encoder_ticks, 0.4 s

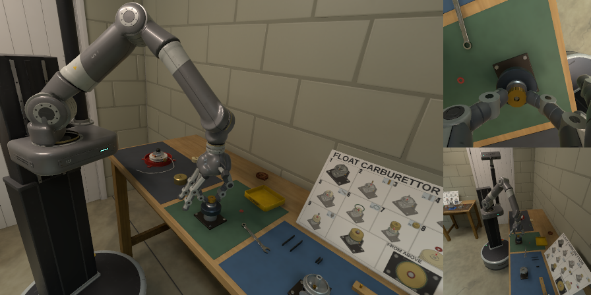R joints -48 40 -34 103 16 54 116, 566 208 956, 0 0 -100, -66 -75 0, 23, tips 0 -25 175, 30 96 176, 0 21 178, -30 101 174. Torso joints 819. Base. Camera 905 -392 1418, -43 82 -37, 87 49 8
1497,2505,1660,3218,2227,2667,3369,23,0,-25,175,30,96,176,0,21,178,-30,101,174,819,0,0,2048

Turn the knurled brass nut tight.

1422,2541,1557,3221,2313,2703,3688,8,0,-4,168,30,96,176,0,-9,164,-30,108,170,819,0,0,2048
